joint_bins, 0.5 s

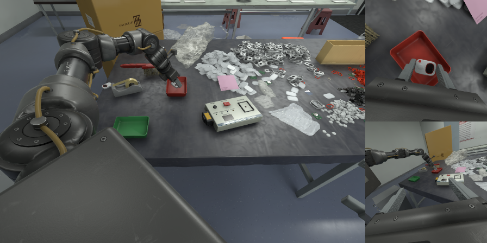R joints 33 46 -23 123 -48 21 -111, 447 -118 1002, 8 99 -7, 100 -9 -4, 110. L joints 80 67 -91 74 -51 -1 -90, 606 587 806, 47 -5 -88, -10 -99 0, 53. Torso joints 646. Camera 105 54 1338, 47 45 -76, 69 -72 0

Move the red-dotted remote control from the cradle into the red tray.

129 128 129 129 128 128 130 255 120 124 122 121 142 130 127 110 125
